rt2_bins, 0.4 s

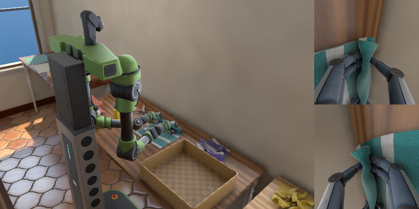R 587 -78 838, 86 0 -51, -51 0 -86, 10, tips 0 -14 145, 12 14 147, -12 13 146. L 586 84 837, 86 0 -52, 52 1 86, 11, tips 0 14 146, 12 -14 147, -12 -14 147. Base. Camera -564 -1196 1920, 57 66 -48, 76 -65 1

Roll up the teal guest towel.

0 127 128 128 129 126 128 236 128 127 128 128 129 128 128 129 128 126 128 128 128 127 128 237 128 128 128 128 128 128 128 128 128 128 128 128
